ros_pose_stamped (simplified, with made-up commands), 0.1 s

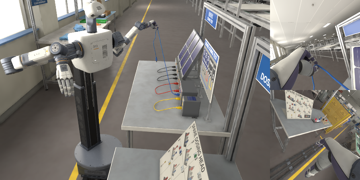R 364 -422 325, 0 0 -100, 91 -42 0, 96, tips 15 -12 123, 21 106 124, 4 106 125, -13 107 122, -28 104 102. L -7 865 412, 34 70 -63, 20 -70 -68, 0, tips 15 -38 124, 16 -56 125, 6 -43 74, -10 -40 66, -21 -39 59. Base. Camera 1333 -987 863, -59 67 -45, 75 66 0
right_pose: {position: {x: 0.3638, y: -0.4220, z: 0.3251}, orientation: {x: -0.843, y: -0.538, z: 0.000, w: 0.001}}
right_gripper: {position: 0.0960}
right_thumb: {thumb_x: 0.0149, thumb_y: -0.0120, thumb_z: 0.1231}
right_index: {index_x: 0.0211, index_y: 0.1057, index_z: 0.1242}
right_middle: {middle_x: 0.0040, middle_y: 0.1063, middle_z: 0.1253}
right_ring: {ring_x: -0.0125, ring_y: 0.1067, ring_z: 0.1216}
right_little: {little_x: -0.0281, little_y: 0.1044, little_z: 0.1022}
left_pose: {position: {x: -0.0074, y: 0.8655, z: 0.4120}, orientation: {x: -0.901, y: -0.026, z: -0.197, w: 0.385}}
left_gripper: {position: 0.0000}
left_thumb: {thumb_x: 0.0151, thumb_y: -0.0381, thumb_z: 0.1240}
left_index: {index_x: 0.0162, index_y: -0.0559, index_z: 0.1253}
left_middle: {middle_x: 0.0064, middle_y: -0.0432, middle_z: 0.0739}
left_ring: {ring_x: -0.0097, ring_y: -0.0401, ring_z: 0.0663}
left_little: {little_x: -0.0212, little_y: -0.0393, little_z: 0.0595}
base: {forward: 0.0000, left: 0.0000, turn_left: 0.000}

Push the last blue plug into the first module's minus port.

right_pose: {position: {x: 0.3633, y: -0.4221, z: 0.3253}, orientation: {x: -0.843, y: -0.538, z: 0.000, w: 0.001}}
left_pose: {position: {x: 0.0114, y: 0.8933, z: 0.4108}, orientation: {x: -0.901, y: -0.027, z: -0.198, w: 0.386}}
left_gripper: {position: 0.0002}
left_thumb: {thumb_x: 0.0146, thumb_y: -0.0410, thumb_z: 0.1232}
left_index: {index_x: 0.0161, index_y: -0.0564, index_z: 0.1257}
left_middle: {middle_x: 0.0064, middle_y: -0.0437, middle_z: 0.0737}
left_ring: {ring_x: -0.0098, ring_y: -0.0402, ring_z: 0.0660}
left_little: {little_x: -0.0207, little_y: -0.0394, little_z: 0.0588}
